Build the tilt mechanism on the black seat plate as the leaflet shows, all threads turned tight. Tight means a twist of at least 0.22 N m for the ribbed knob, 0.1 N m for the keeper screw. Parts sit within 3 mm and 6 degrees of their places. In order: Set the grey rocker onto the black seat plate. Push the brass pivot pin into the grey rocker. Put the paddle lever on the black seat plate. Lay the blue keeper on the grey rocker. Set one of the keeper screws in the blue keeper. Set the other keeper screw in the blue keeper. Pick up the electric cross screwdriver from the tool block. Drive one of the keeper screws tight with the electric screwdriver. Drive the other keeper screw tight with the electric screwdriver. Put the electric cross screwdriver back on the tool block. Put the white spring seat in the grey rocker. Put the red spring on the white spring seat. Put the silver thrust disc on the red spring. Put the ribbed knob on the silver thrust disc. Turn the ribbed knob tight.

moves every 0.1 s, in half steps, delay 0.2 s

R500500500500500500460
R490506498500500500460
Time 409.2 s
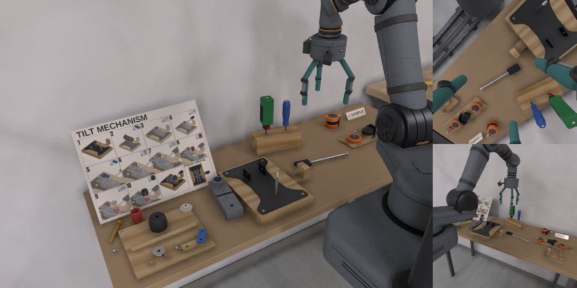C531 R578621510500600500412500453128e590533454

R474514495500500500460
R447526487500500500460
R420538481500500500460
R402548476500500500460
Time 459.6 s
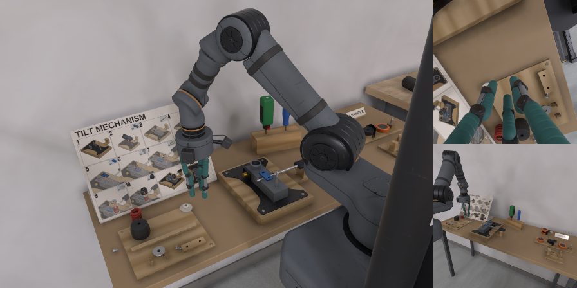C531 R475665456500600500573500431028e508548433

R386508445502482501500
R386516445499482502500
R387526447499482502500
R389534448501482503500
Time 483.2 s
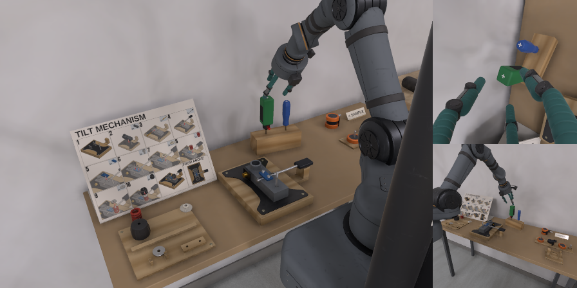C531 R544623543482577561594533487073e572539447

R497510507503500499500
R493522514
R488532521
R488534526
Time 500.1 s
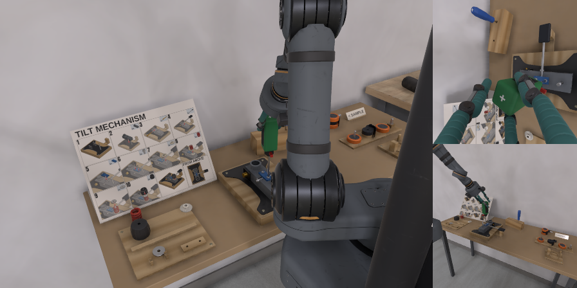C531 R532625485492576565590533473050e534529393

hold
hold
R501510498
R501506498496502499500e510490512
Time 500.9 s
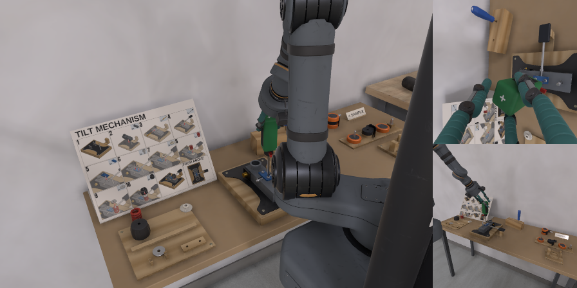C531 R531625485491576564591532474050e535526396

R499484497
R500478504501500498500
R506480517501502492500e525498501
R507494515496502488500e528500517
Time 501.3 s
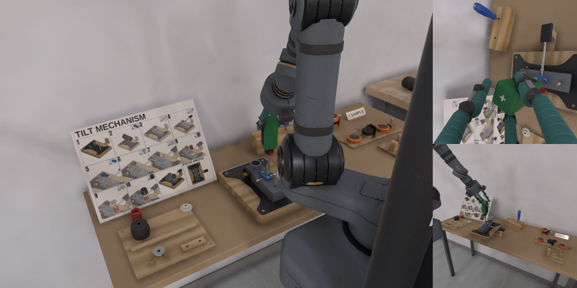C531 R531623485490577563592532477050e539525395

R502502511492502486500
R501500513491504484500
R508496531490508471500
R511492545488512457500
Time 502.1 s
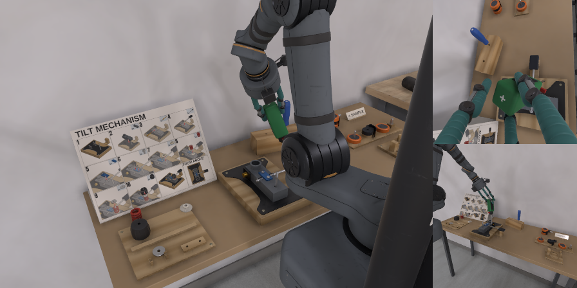C531 R535620498530581551593488464050e535527412

R514494595500498500500
R508498610504490517500
R508500616508486529500
R507498618509482533500
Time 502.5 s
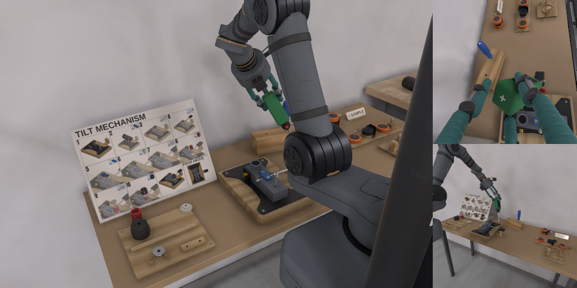C531 R537619516538579547590478463050e528534429

R505496617511482538500
R505496613514480542500
R505494606516480544500
R505494596516482544500
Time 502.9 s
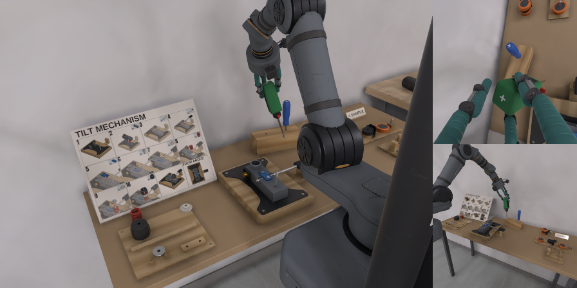C531 R538620540512583555596504473050e540538444

R505512568513488533500
R505530538508492518500
R500524513
hold
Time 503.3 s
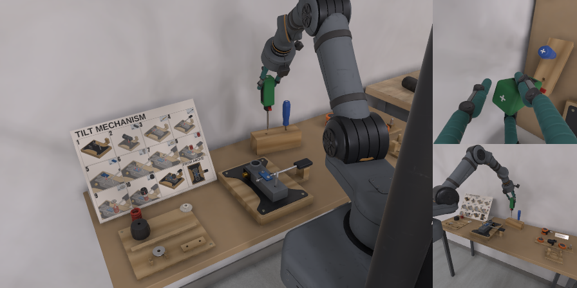C531 R539623558484577562594531485050e557544456

hold
hold
hold
hold
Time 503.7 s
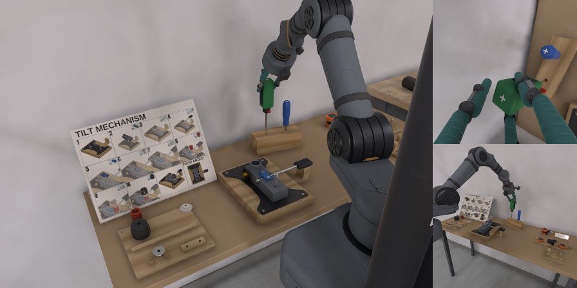C531 R539625559483576562594532486050e560546458

R500500500
R503504499
R502510501e509506505
R502512501e509506505
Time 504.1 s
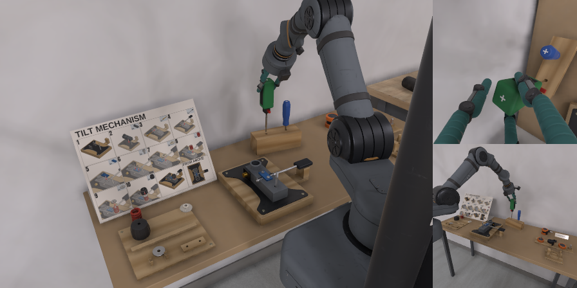C531 R539625559483576562594532486050e560546459

R503510499e505504504
R501508498e505504504
R499506497e503504503
hold
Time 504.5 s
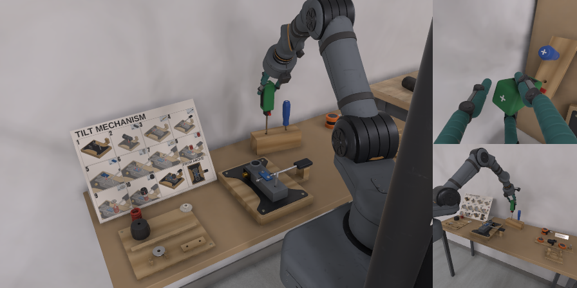C531 R539628559483576562594532486050e561547459

hold
hold
hold
hold
R500516500
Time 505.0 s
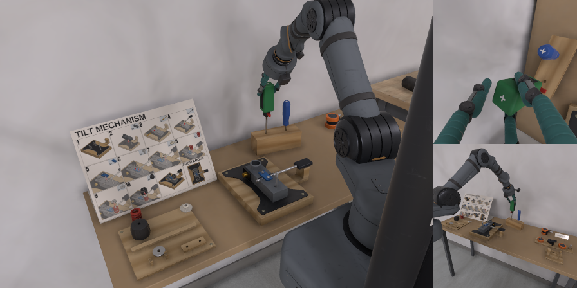C531 R539629559483576562594532486050e561547460

R500534500
R502552501e511524517
R500556500e512530519
R503546499500500500500e511528515
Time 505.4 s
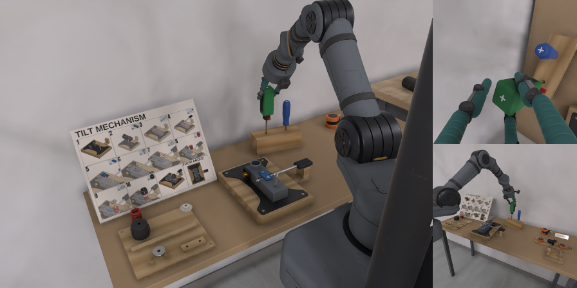C531 R539634559483576562594532486050e561549461

R501528498
R501512498
R500504500500500500519
hold
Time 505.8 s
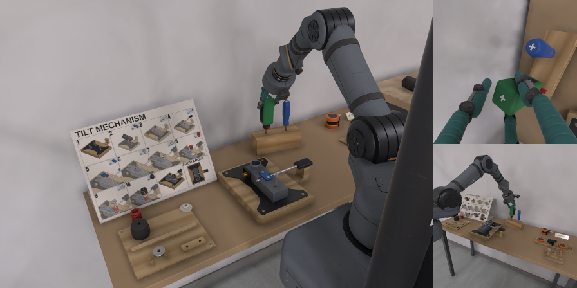C531 R539642559483576562593533486050e564554464

hold
hold
hold
R501500498
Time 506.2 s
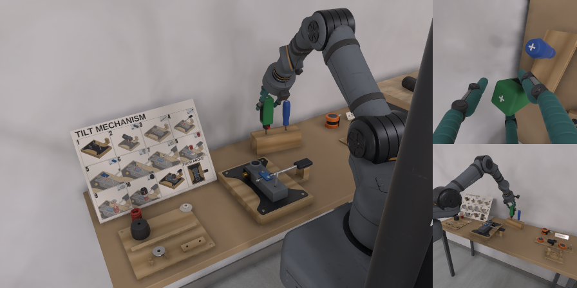C531 R539643559483576562593533486067e564555464

hold
hold
hold
R500480500
R500458500
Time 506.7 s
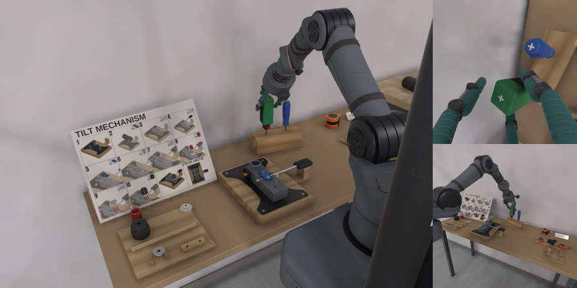C531 R539643559483576562593533486069e564554464

R500434500
R498426495498500499500
R487442482496500499500
R470470465493500497500
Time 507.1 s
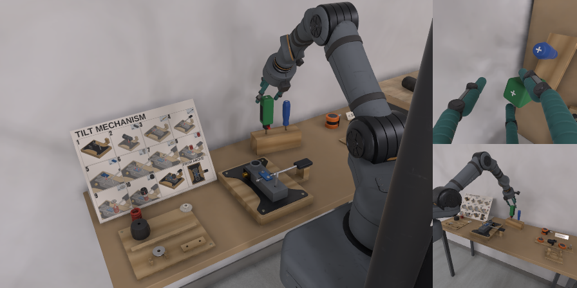C531 R539633559483576562593533486069e564551462

R451510443487502495500
R436538425482502496500
R428554413481502495500
R430554412481500495463
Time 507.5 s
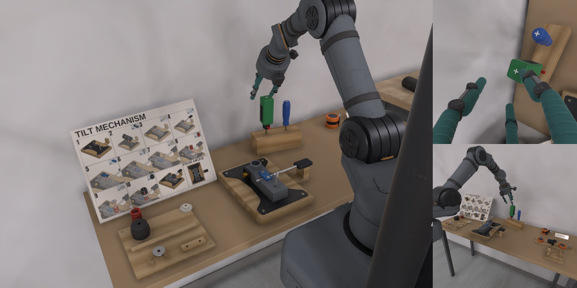C531 R531629550484581557594530483069e560545456

R430552414481500495500
R430554412481502495500
R428554411481502495500
R430554414481500493500
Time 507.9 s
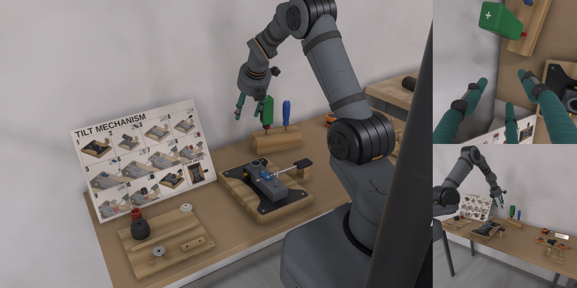C531 R516640531487588545595524479061e548543452

R430552412481500493500
R430552412481500495500
R430552412481500495500
R430552414481502495500
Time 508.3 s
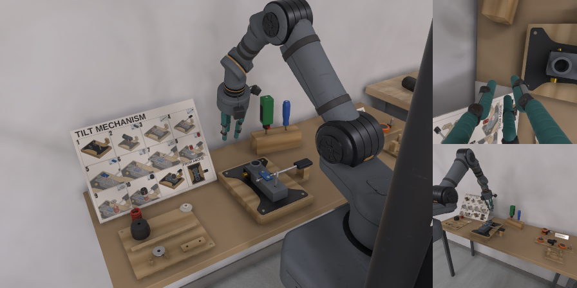C531 R501652512492594533595517476032e535545449

R428552413481502495500
R430552414480500497500
R430550414482500497500
R432550415482500496500
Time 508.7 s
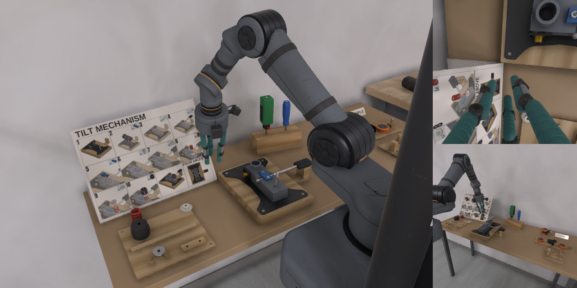C531 R486663493496598519596510472032e521550447

R432550415482500496500
R433548417482500496500
R448536438486500497500
R468524460490500498500
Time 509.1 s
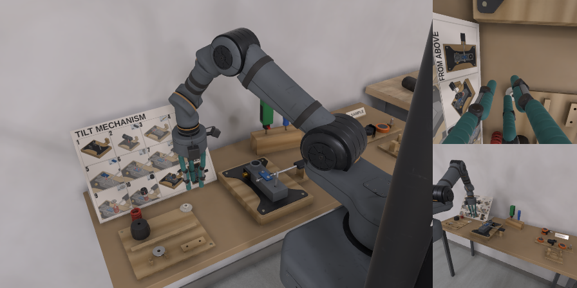C531 R471674475499600506596503471032e506559443

R485510482
hold
R500500500
hold
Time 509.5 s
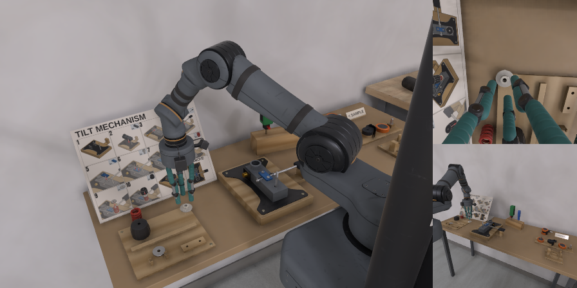C531 R464678468501600500596499471032e499565441

R500502500
R502510501
R503520503499502502500
R503528503
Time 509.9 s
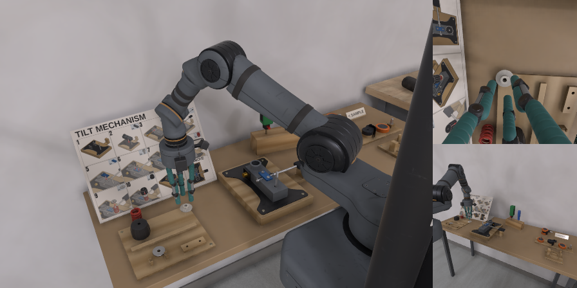C531 R464679467501600500596500471032e499565441

R501530503501500503500
R500528500
R500522500
R500514500
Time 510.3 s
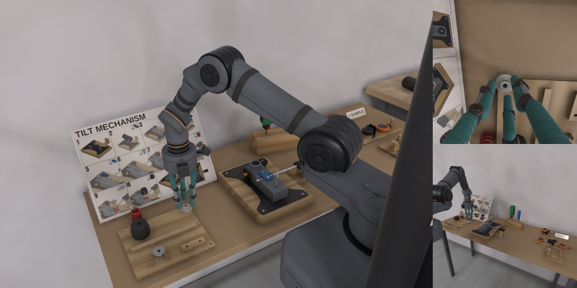C531 R465685468499600500596501471032e498568442

hold
hold
R500500500500500500477
hold
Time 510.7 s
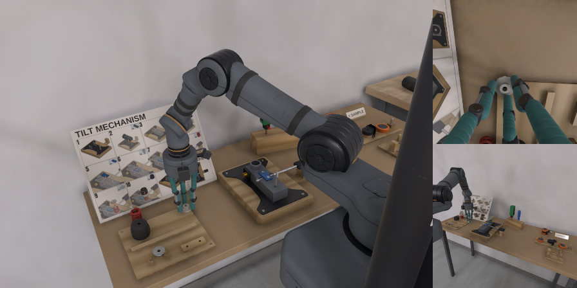C531 R465687468499600501596501471032e498570443

hold
hold
hold
hold
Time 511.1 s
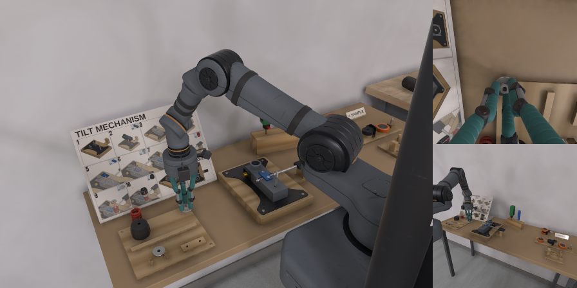C531 R465687468499600500596501471018e498570443

hold
hold
R510478502
R527456502
R561448502
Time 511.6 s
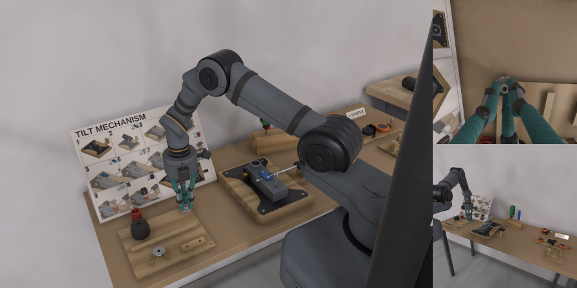C531 R465687468499600500596501471017e498570443

R592452505
R606454508
R607456506
R607456504
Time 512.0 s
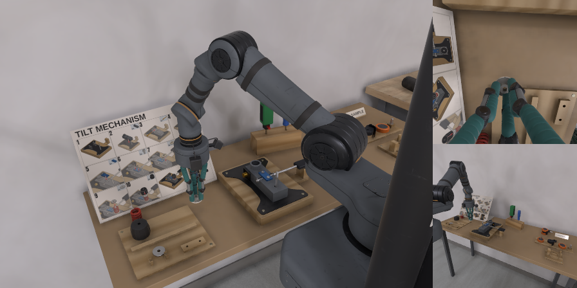C531 R477677469498600501596502471017e507558443

R605456505
R607456506
R607456506
R607456506
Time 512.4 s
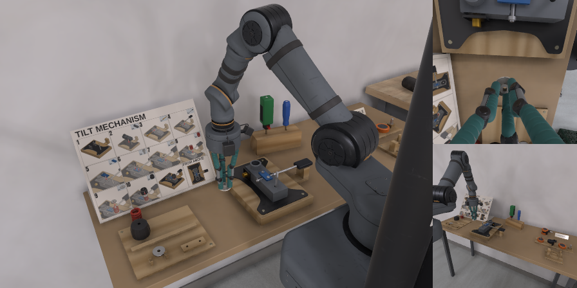C531 R500667470498600501596502471017e525546443

R605456505
R604456507498500499500
R599462505
R569492504
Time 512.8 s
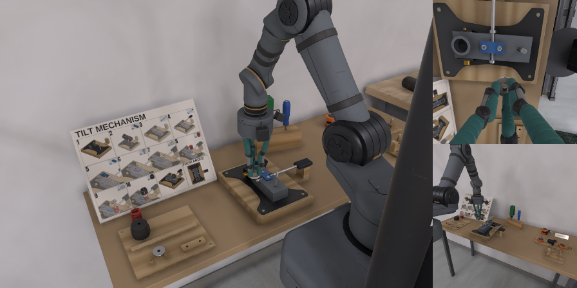C531 R522658471498600501596502471017e544537440

R533524502
R510528502
hold
hold
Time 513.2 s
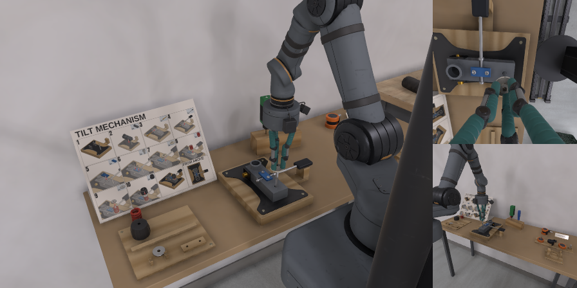C531 R538655472498600500596502471017e555534440

hold
R499502502
R499508504
R499520504
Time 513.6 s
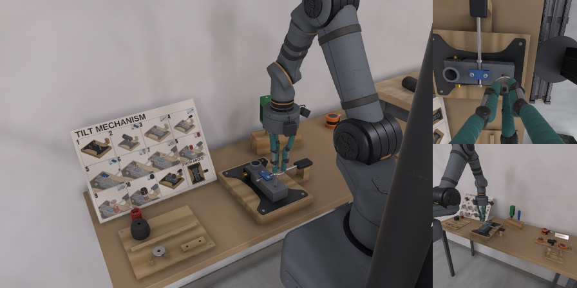C531 R538657472499600500596501471017e555535441

R499534502
R499550502502500501500
R500560500
R500548500
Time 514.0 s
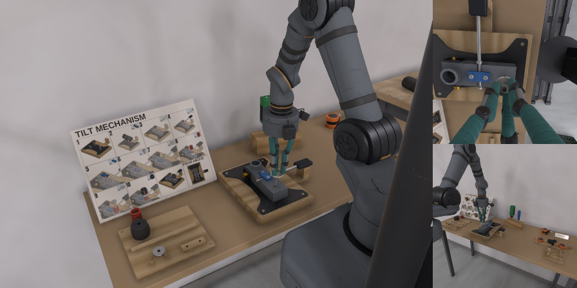C531 R538661472499600500596501471017e553537444

R500530500
R500512500
hold
hold
